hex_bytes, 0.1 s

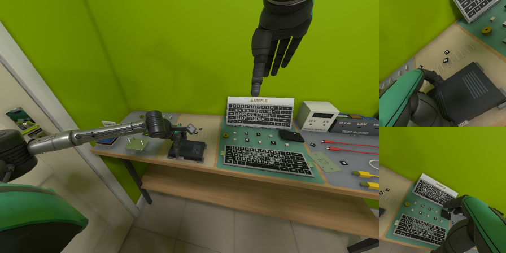R 140 111 296, 0 100 0, 45 0 89, 96, tips 15 -12 123, 21 106 124, 4 106 125, -13 107 122, -28 104 102. L -77 421 419, 3 100 -1, -24 0 -97, 84, tips 15 2 125, 23 -96 125, 6 -97 126, -10 -43 56, -22 -42 51. Base. Camera 449, -5 60 80, 100 9 0

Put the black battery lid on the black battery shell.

8008008008008008000008008008008008008008008008008008008008008008008008008008008008001207FF84C7F68007C27F97FE7CC7FF80280D801800800800800800800
